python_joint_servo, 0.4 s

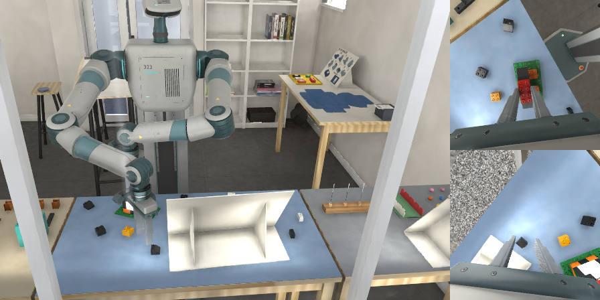R joints 73 18 -89 73 -104 82 -64, 684 -80 85, 0 0 -100, -86 -51 0, 52. L joints 77 -1 -102 101 75 -81 -12, 437 -130 102, 0 -1 -100, -90 44 0, 31. Torso joints 809. Base. Camera 1714 17 934, -88 15 -45, 15 99 3
right.servo_j([1.278, 0.308, -1.553, 1.279, -1.819, 1.424, -1.120])
right.gripper.move(0.052)
left.servo_j([1.349, -0.016, -1.782, 1.765, 1.308, -1.410, -0.204])
left.gripper.move(0.031)
torso.move(0.809)
base.move(0.000, 0.000, 0.000)

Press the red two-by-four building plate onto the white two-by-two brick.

left.servo_j([1.345, -0.018, -1.784, 1.758, 1.304, -1.407, -0.209])
left.gripper.move(0.000)
